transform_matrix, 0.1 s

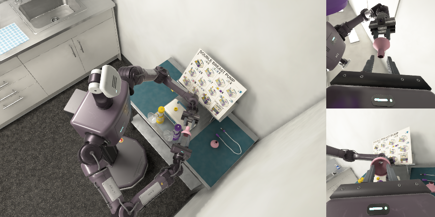R 472 96 332, -1 100 0, 97 1 -26, 33. L 472 171 326, 1 -82 58, 100 0 -1, 37. Base. Camera 396 -375 1553, -8 44 -90, 95 31 7
right matrix: 0.260 0.966 -0.005 0.472 -0.002 0.006 1.000 0.096 0.966 -0.260 0.004 0.332; gripper: 0.033
left matrix: -0.005 1.000 0.008 0.472 -0.576 0.004 -0.818 0.171 -0.818 -0.009 0.576 0.326; gripper: 0.037
base: 0.000 0.000 0.000

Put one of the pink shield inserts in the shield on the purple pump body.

right matrix: 0.247 0.968 0.039 0.461 0.031 -0.048 0.998 0.069 0.968 -0.246 -0.042 0.333; gripper: 0.037
left matrix: -0.005 1.000 0.007 0.472 -0.574 0.003 -0.819 0.180 -0.819 -0.008 0.574 0.339
